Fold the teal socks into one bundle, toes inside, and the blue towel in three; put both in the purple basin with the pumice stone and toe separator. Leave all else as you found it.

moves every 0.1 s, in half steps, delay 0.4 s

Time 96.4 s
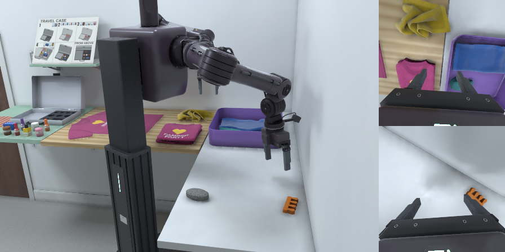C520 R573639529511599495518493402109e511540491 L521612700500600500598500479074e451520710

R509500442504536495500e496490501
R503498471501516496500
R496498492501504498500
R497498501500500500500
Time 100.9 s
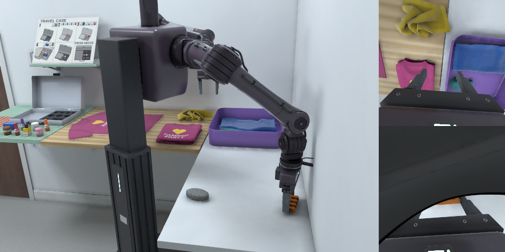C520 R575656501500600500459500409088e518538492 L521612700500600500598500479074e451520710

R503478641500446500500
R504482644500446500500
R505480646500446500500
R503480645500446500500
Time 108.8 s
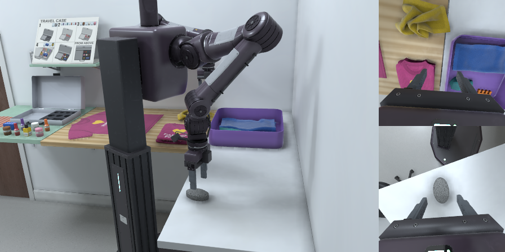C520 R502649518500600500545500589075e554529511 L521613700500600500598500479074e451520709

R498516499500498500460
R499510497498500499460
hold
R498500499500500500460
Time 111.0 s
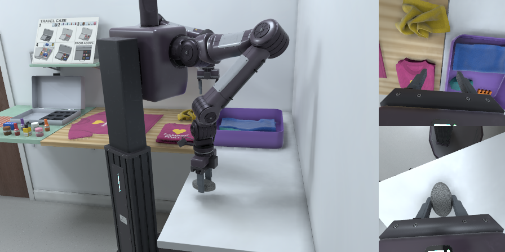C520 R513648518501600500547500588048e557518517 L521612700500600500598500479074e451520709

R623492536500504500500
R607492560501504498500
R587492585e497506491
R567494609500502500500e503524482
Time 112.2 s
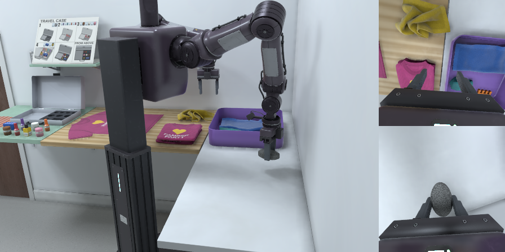C520 R575642572500600500554500584048e559518519 L521613700500600500598500479074e451520710

R480476557e517586539
R484486539e522524538
R484490531500502500500e522500536
R484490531e523492534
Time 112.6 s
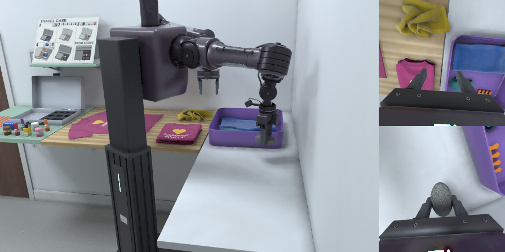C520 R573636591500600501557500582048e563550520 L521612700500600500598500479074e451520710

R484490531e522492536
R484488531500502500500e521494534
R485490529e520494538
R481490549500504500500e527498556
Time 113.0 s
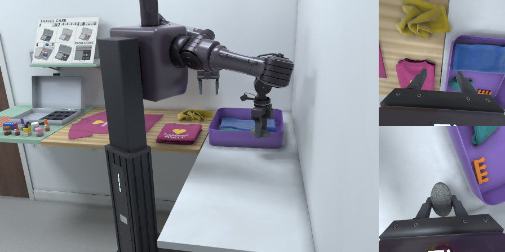C520 R570634599500600500557500582048e567551527 L521613700500600500598500479074e451520710

R475490589500508500500e540498596
R485492617500510500500e542490630
R513496627501510498500e532474635
R539500625501510498500e518458631
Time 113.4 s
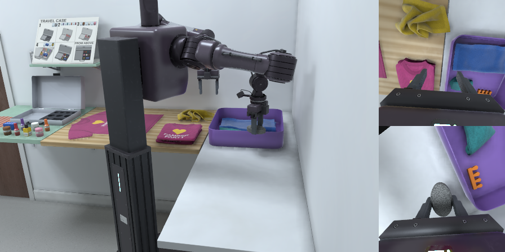C520 R567632607499600500559500581048e572550536 L521612700500600500598500479074e451519710

R555500620500510500500e505450627
R561510609502508501500e493456619 Le504504499
R551528591503504499500e487484603
R535550563503504497500
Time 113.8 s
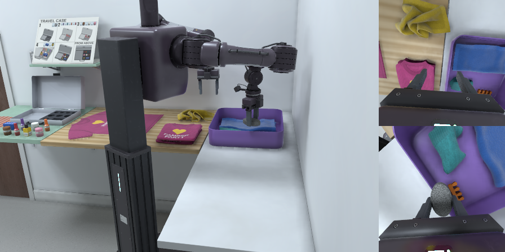C520 R569632634500600499565501576048e579544564 L521613700500600500598500479074e451520710

R517576533
R504588508
R498582499
R497564497
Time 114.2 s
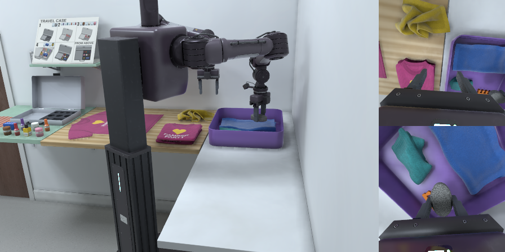C520 R581638654500600500569500573048e577540586 L521612700500600500598500479074e451520710

R495540496500500500500
R495520496500500500518
hold
hold
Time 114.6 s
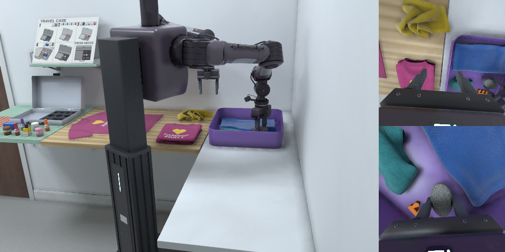C520 R582656656500600500569500572048e575550591 L521612700500600500598500479074e451520710

hold
hold
hold
hold
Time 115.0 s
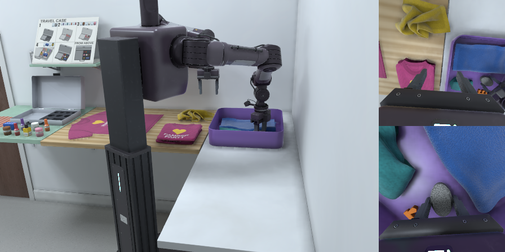C520 R582658656500600500569500572066e574551591 L521612700500600500598500479074e451520710

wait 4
R497496497
hold
hold
hold
R498480499
R498456499
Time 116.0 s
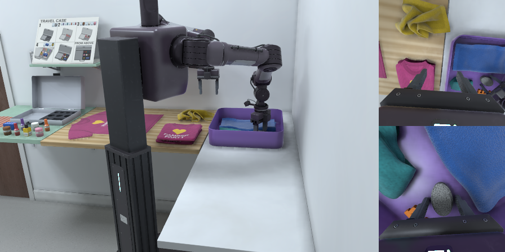C520 R582658655500600500569500572066e574551591 L521612700500600500598500479074e451520710

R498426499e508460496
R497404495
R494392486
R490396470e509440465
R487410448e506428454
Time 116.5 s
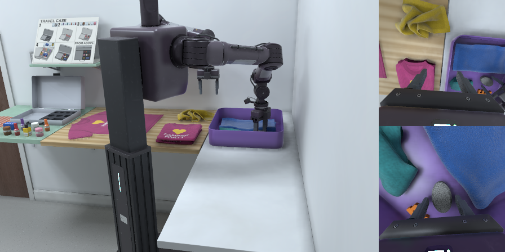C520 R582652655500600500569500572066e576546589 L521613700500600500598500479074e451520710

R483422428e504434432
R480432416e500450425
R481438419e496458425
R486456437e495474442
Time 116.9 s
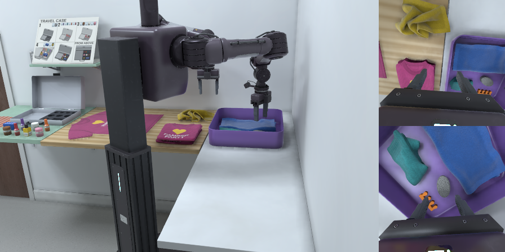C520 R581629651501600501569499572066e578532579 L521612700500600500598500479074e451520710

R490472459
R493486481
hold
hold
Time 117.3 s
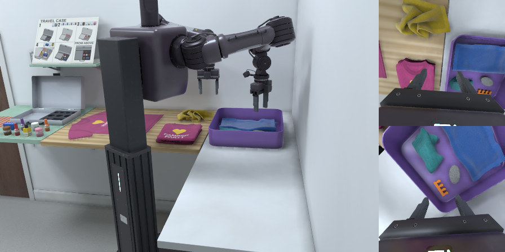C520 R577615634501600501569499572066e577523561 L521612700500600500598500479074e451520710

hold
hold
hold
hold
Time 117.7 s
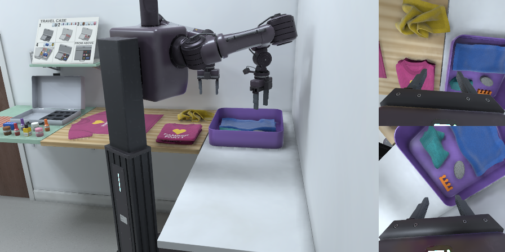C520 R576613630500600500569500572066e577523559 L521613700500600500598500479074e451520710

R498498499
hold
hold
hold
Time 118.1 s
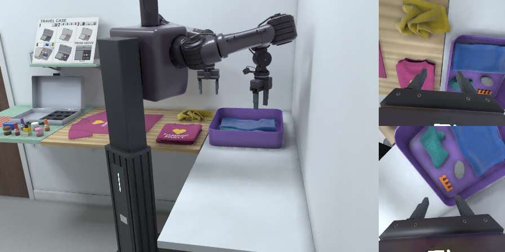C520 R576612630500600500569500572066e577523559 L521612700500600500598500479074e451520710

hold
hold
hold
hold
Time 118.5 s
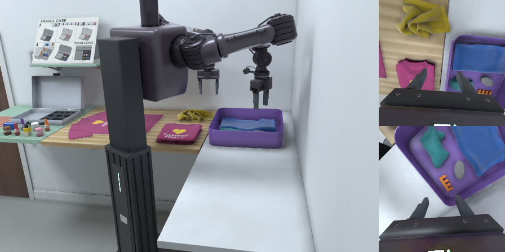C520 R576612630500600500569500572066e577523559 L521612700500600500598500479074e451520710

hold
hold
hold
hold
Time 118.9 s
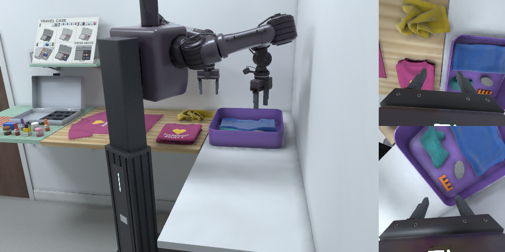C520 R576612630500600500569500572066e577523559 L521612700500600500598500479074e451520710

done
